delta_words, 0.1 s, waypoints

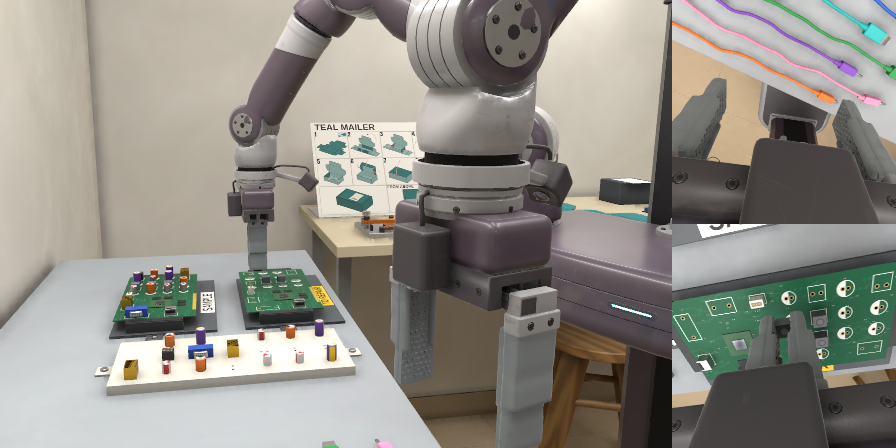R -129 262 1023, 0 100 -1, -21 1 98, 12. L 82 187 386, 0 100 0, -48 0 88, 94. Base. Camera 319, 0 19 98, 100 0 0

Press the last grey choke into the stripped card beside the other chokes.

R left 15 down 14 away 30 tipaway 0 close 12 L right 0 B500500500
